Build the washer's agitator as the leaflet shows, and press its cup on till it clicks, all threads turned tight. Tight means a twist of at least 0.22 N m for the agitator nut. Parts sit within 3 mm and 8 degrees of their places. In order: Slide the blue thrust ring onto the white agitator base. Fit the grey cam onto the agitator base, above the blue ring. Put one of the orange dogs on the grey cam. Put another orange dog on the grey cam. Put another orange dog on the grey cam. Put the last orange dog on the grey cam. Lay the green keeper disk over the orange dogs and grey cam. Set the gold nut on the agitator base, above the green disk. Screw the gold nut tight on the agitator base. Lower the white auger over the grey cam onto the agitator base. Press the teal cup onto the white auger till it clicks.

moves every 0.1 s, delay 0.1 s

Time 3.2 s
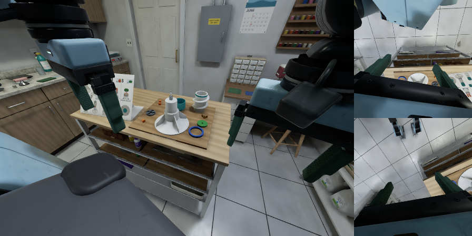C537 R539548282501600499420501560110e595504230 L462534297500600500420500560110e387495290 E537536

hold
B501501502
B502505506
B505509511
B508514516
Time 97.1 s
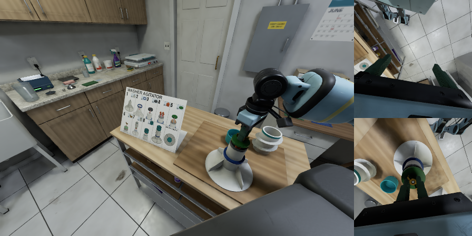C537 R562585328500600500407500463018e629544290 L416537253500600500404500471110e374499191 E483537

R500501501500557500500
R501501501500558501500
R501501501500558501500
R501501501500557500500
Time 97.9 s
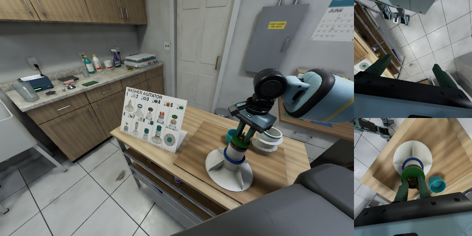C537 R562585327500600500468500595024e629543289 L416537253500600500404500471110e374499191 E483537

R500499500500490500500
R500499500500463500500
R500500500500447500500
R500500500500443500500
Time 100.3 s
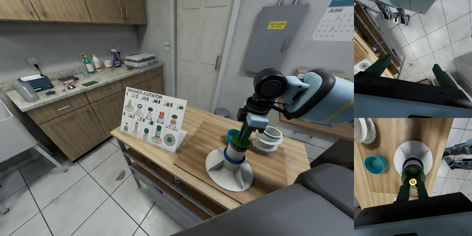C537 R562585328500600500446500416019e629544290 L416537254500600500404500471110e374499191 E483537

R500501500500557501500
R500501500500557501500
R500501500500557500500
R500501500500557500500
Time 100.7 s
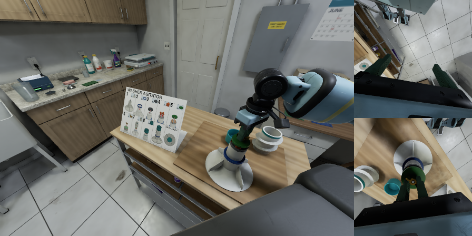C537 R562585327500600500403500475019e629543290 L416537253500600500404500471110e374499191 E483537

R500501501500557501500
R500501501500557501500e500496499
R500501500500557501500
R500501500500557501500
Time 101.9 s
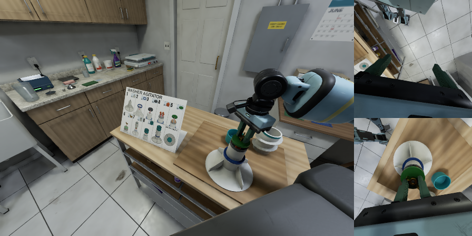C537 R562586328500600500472500596024e629543289 L416537254500600500404500471110e374499191 E483537

R500500500500483500500
R500499500500460499500
R500500500500447499500e499498501
R500500500500443500500
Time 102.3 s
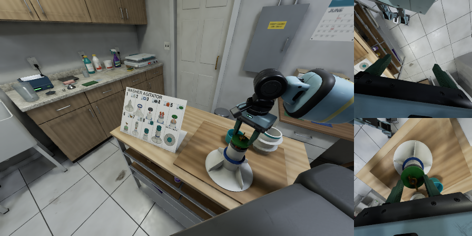C537 R562586328500600500423500564054e629543290 L416537254500600500404500471110e374499191 E483537

R500500500500443500500
R501500500500443500500
R500500500500443500500
R500500500500443499500
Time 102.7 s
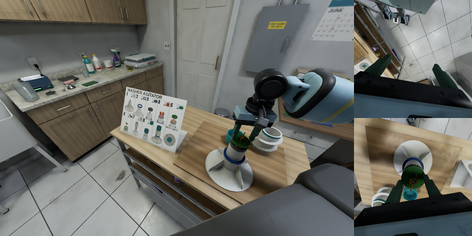C537 R562585328500600500401500483054e629544289 L416537253500600500404500471110e374499191 E483537

R500500500500443499500e499498501
R500500500500443500500
R500500500500443500500
R500500500500443500500
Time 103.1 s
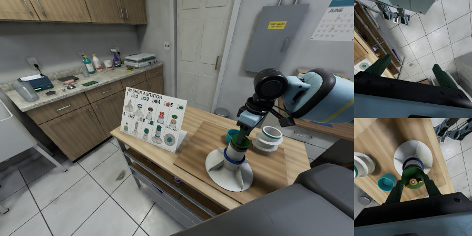C537 R562585328500600500439500421054e629544289 L416537253500600500404500471110e374499191 E483537

R500500500500443500496
R500500500500443499500e500498500
R500500500501447499465
R500500500501467500500
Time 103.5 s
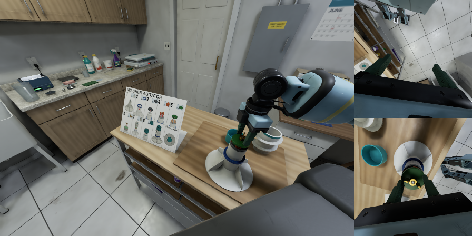C537 R562585328500600500518500402035e629544290 L416537254500600500404500471110e374499191 E483537

R500501500500488500500
hold
R500500500500504500500
R500500500500524500500
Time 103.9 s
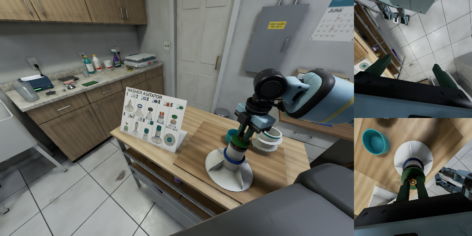C537 R562586328500600500526500404019e629544290 L416537254500600500404500471110e374499191 E483537

R500500500500546501495
R500500500500555501500
R500500501500557501500
R500500501500557500500e499497501
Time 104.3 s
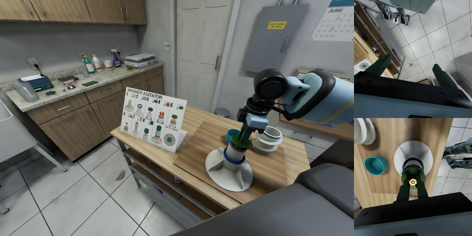C537 R562586328500600500444500417019e629544290 L416537254500600500404500471110e374499191 E483537

R500501501500557501500
R500501501500557501500
R500501501500557501500
R500501501500557501500
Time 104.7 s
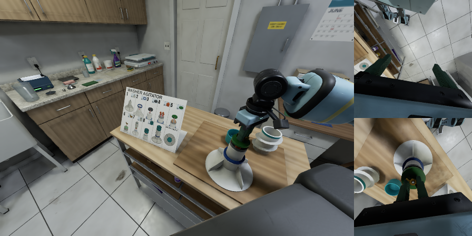C537 R562586328500600500403500477019e629544290 L416537254500600500404500471110e374499191 E483537

R500501501500557500500e500497500
R501501501500557500500
R501501501500558501500
R501501501500558501500
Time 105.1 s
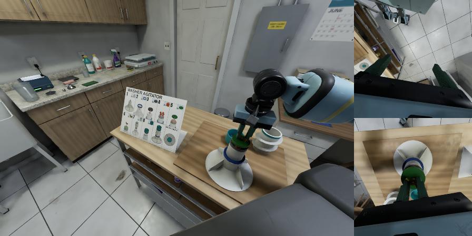C537 R562586328500600500419500559019e629543290 L416537254500600500404500471110e374499191 E483537

R501501501500557500500
R501501501500548500510
R501501500500526500506e500496499
R501500500500508500500
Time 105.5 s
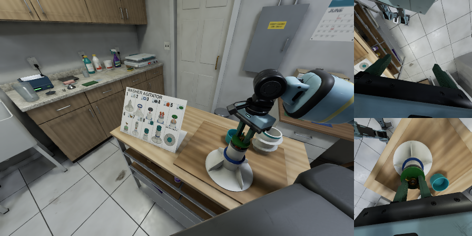C537 R562586328500600500471500596026e629543289 L416537254500600500404500471110e374499191 E483537

hold
R500500500500491500530
R500500500500469500500
R500499500500451500500
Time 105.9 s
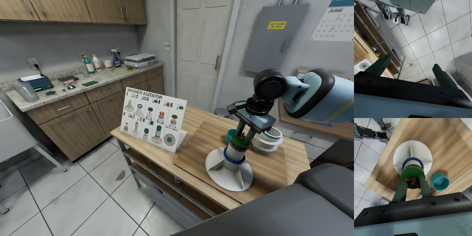C537 R562586328500600500445500583053e629543289 L416537254500600500404500471110e374499191 E483537

R500500500500444499500
R500500500500443499500
R500500500500443500500
R500500500500443500500
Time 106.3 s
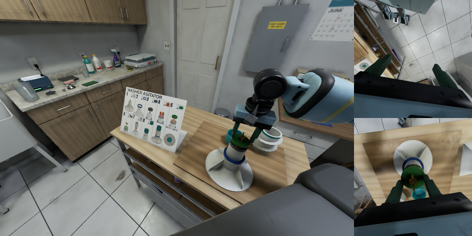C537 R562586328500600500401500513055e629544290 L416537254500600500404500471110e374499191 E483537

R500500500500443500500e501498499
R500500500500443499500
R500500500500443499500
R500500500500443500500
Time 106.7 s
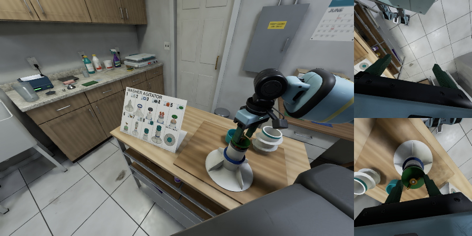C537 R562586328500600500425500434055e629544290 L416537253500600500404500471110e374499191 E483537

R500500500500443500500
R500500500500443500496
R500500500500443499500e500498500
R500500500500443499465
